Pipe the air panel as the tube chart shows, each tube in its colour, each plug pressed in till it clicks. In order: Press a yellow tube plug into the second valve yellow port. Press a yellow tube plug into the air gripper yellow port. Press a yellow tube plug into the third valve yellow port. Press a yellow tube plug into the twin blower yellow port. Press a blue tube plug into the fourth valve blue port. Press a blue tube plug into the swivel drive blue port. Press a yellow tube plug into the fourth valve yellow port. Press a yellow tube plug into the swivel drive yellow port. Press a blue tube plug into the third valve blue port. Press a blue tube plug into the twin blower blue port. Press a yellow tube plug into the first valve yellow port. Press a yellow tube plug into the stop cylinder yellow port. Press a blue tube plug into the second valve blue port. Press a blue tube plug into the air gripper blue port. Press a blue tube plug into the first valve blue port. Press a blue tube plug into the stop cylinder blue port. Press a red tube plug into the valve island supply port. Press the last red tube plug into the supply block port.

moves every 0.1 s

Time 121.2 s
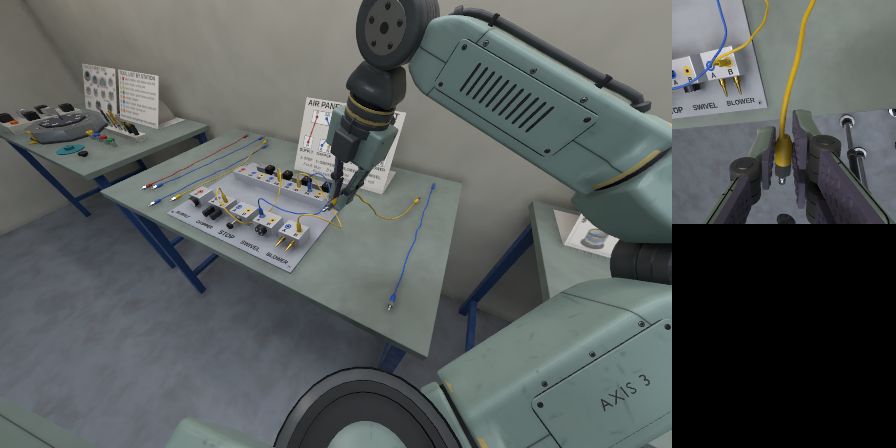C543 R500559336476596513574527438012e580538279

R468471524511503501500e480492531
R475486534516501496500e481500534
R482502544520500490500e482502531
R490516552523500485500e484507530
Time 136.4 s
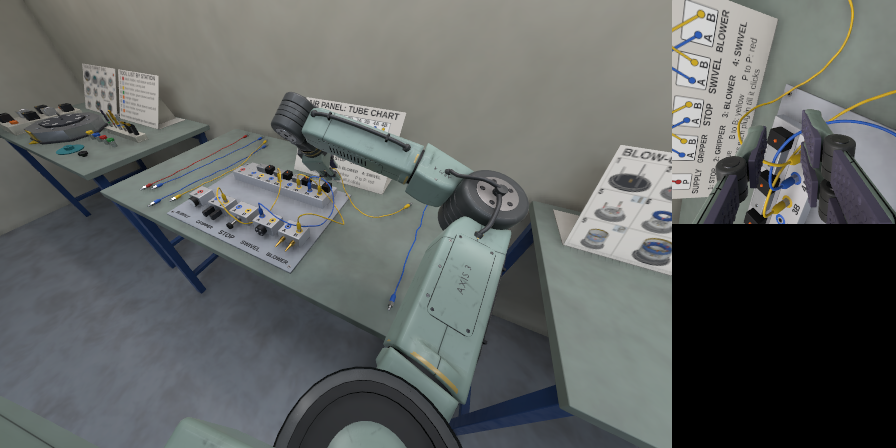C543 R500585397528579554481560422026e558557317

R547508499500538529500e524519486
R547509500499540527500e521507483
R549508500498543527500e519507484
R550507499498544525500e516509487
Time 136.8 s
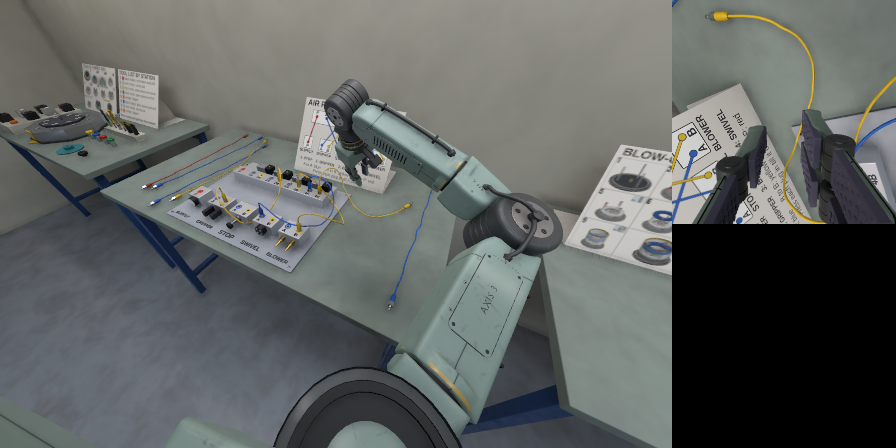C543 R521588397519590539420537453026e568562310

R550508499496545523500e514501486
R548509499495544520500e510499489
R546507499495544518500e506502494
R544509499494543516500e504497495
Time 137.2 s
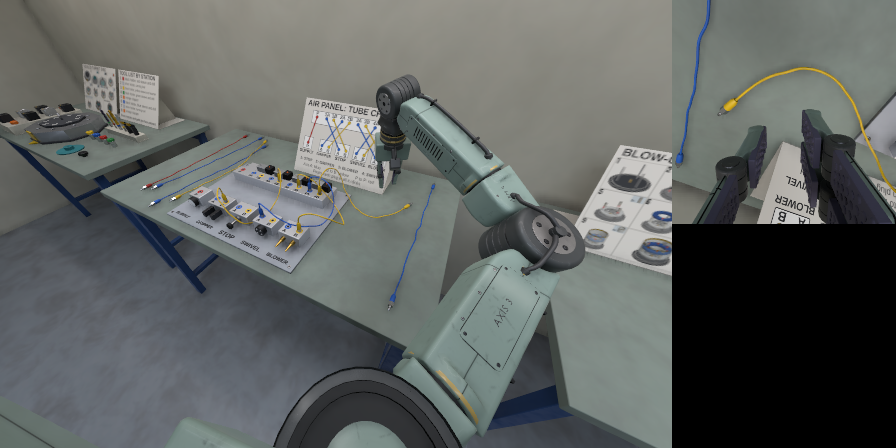C543 R542592396510597523401507515026e572564306

R543510499493542514500e502494497
R535510499494534510500e501498498
R525510499495524506500
R516509500497515503500
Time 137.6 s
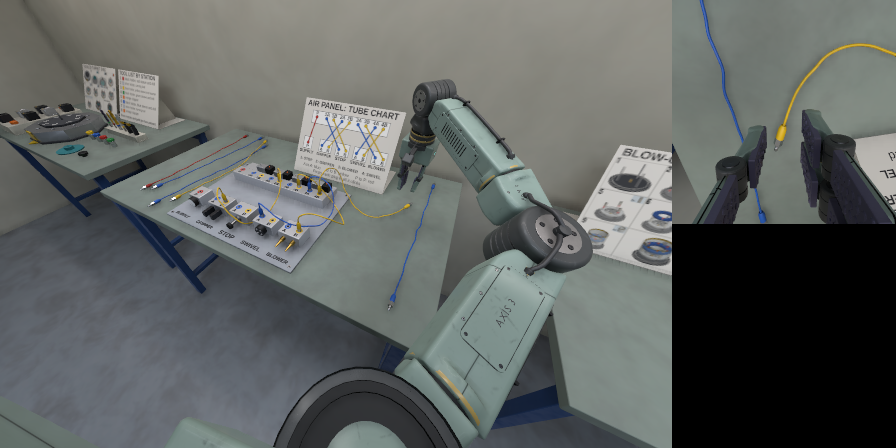C543 R557596396502599510421495562026e573563305

R508507500499508501500
R503505500
R501502500500501500500
hold
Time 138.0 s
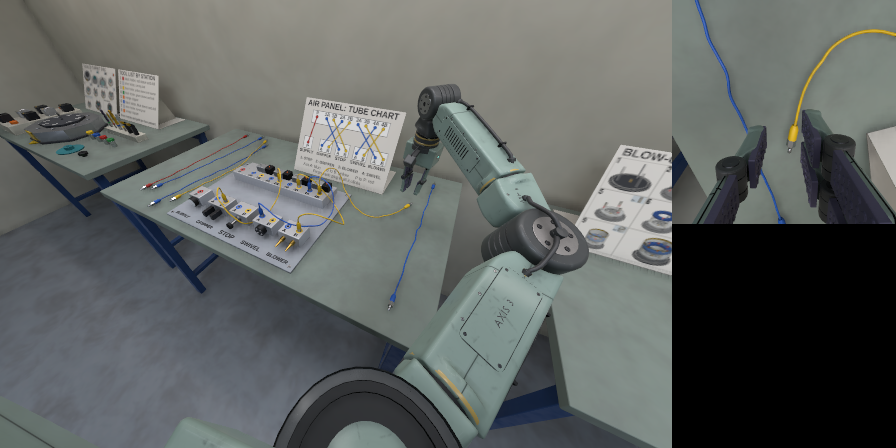C543 R559598396501600509426495567026e573564305

hold
R501510506500502500500
R504521513500504500500
R506533519499507500500
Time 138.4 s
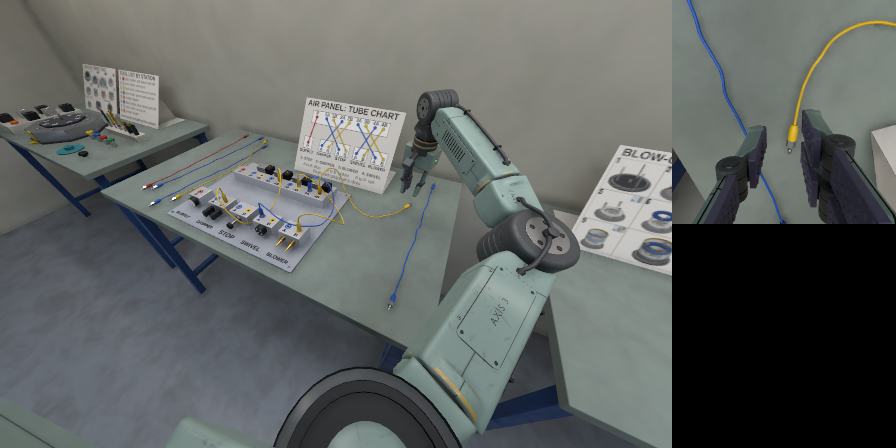C543 R560603399501600509428495570026e572566307

R507538523500508500500
R507540522500508500500e488515514
R507538518501507500500
R504532511
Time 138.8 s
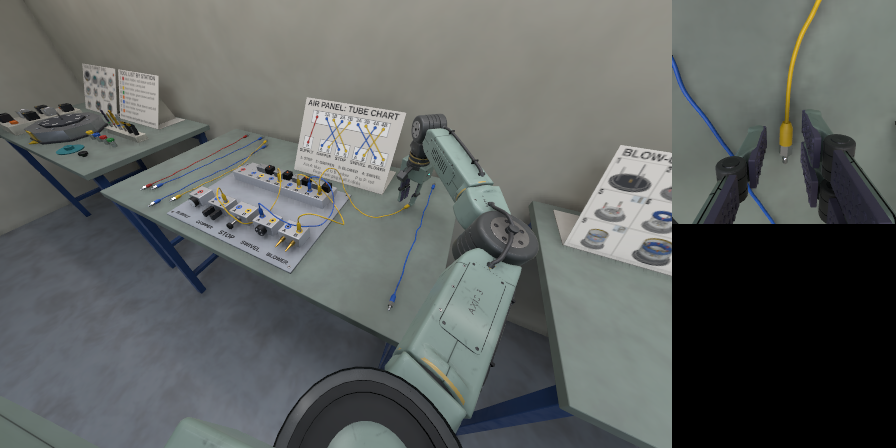C543 R563619407502600508437495577027e566573313

R501527505
R500518501
R501510500500501499500
hold
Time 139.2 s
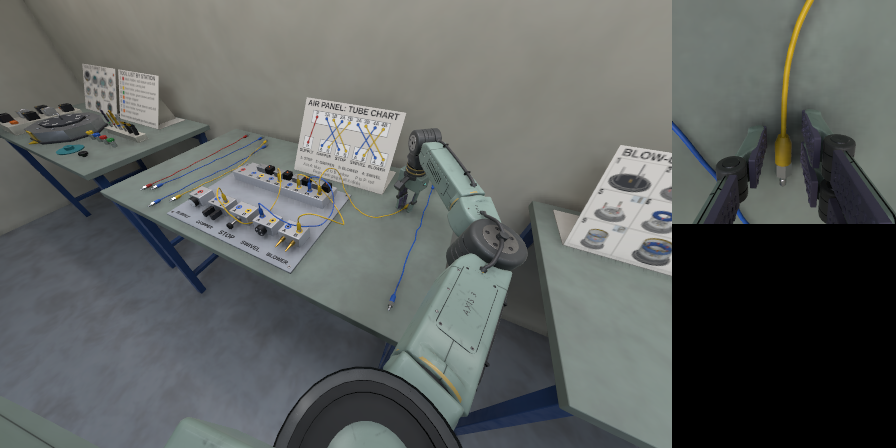C543 R563627409502600508438495578026e566578314

R500503500500500500474
hold
hold
hold
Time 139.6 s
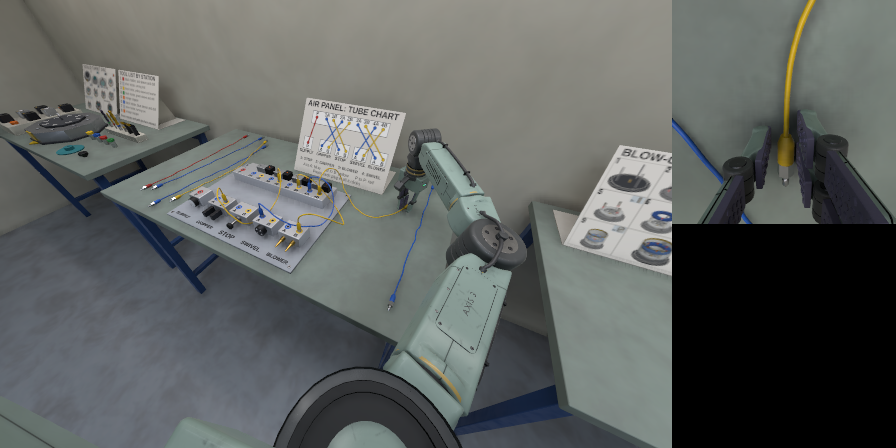C543 R563627408503600508438495578016e566578314

hold
hold
hold
hold
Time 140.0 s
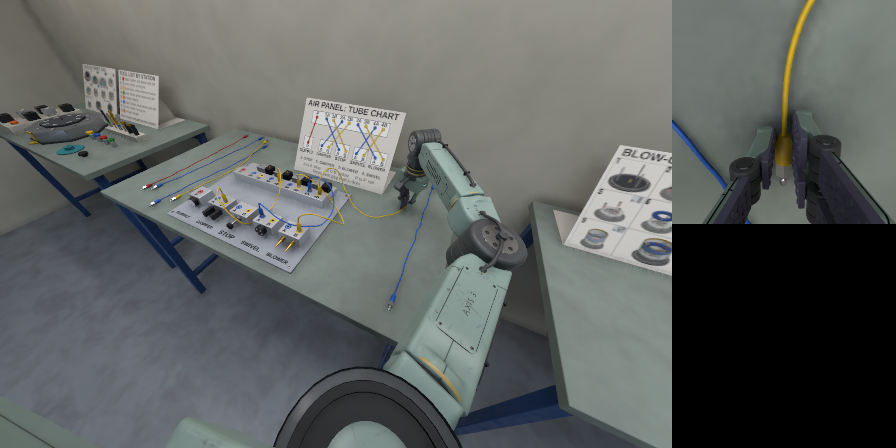C543 R563627408503600508438495578012e566578314

hold
hold
R499497500
R499490500500499500500
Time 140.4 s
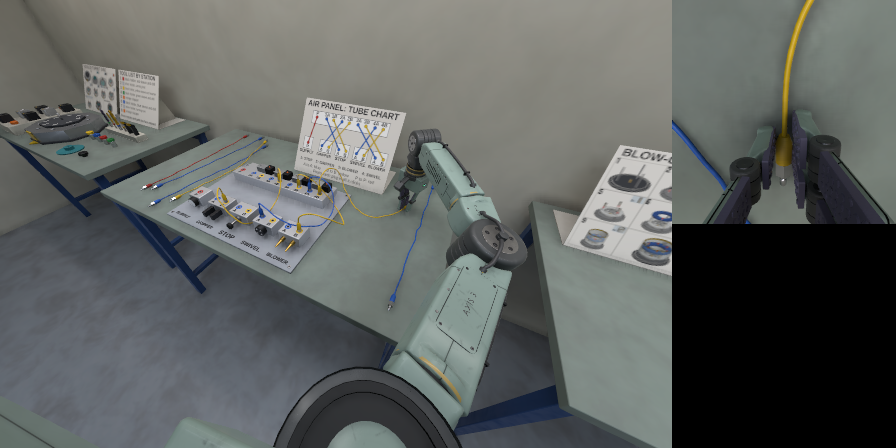C543 R563627408502600508438495578012e566578314

R496480499501494499500
R491472497504488498500e508487493
R484465495507479497500e514484487
R477461494509470495500e516484482
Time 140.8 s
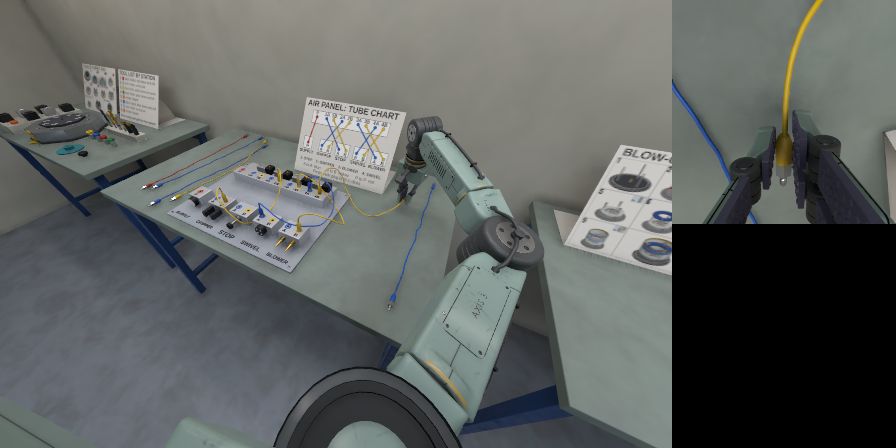C543 R559616407504599514425493566012e569572310

R470459493512461492500e518486480
R466458491513455489500e517488479
R463457490514453485500e514487481
R460456490515451482500e512486482
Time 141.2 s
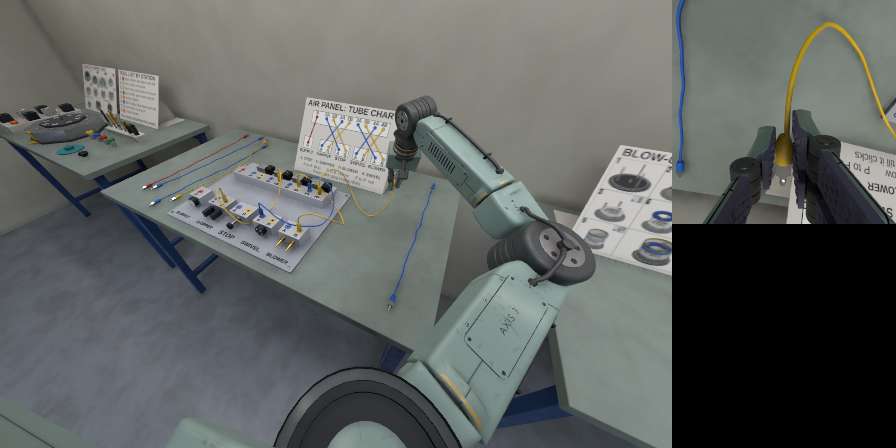C543 R545598403504593536400502506012e576567301

R461460490515455480500e509486485
R462465490514457478500e507487487
R459474489514459475500e505488490
R455481489515461472500e503489492
